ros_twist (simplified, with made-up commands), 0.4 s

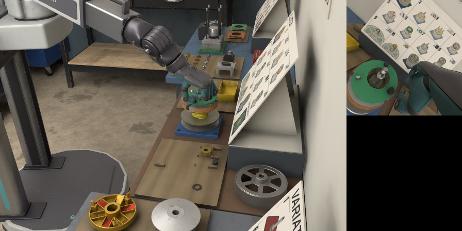R 637 -398 127, 3 1 -100, 98 -17 3, 11, tips 18 25 109, 18 66 105, 7 36 86, -9 31 78, -18 32 70. Base. Camera 573 -1399 660, -2 87 -50, 100 0 -4

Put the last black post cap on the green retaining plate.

twist: {linear: {x: -0.037, y: -0.218, z: -0.108}, angular: {x: 0.13, y: -0.03, z: -0.55}}
gripper: {position: 0.007}
thumb: {thumb_x: 0.000, thumb_y: 0.002, thumb_z: -0.004}
index: {index_x: 0.000, index_y: 0.000, index_z: 0.000}
middle: {middle_x: 0.000, middle_y: 0.000, middle_z: 0.000}
ring: {ring_x: 0.000, ring_y: 0.000, ring_z: 0.000}
little: {little_x: 0.000, little_y: 0.000, little_z: 0.000}
cmd_vel: {linear: {x: 0.000, y: 0.000}, angular: {z: 0.000}}
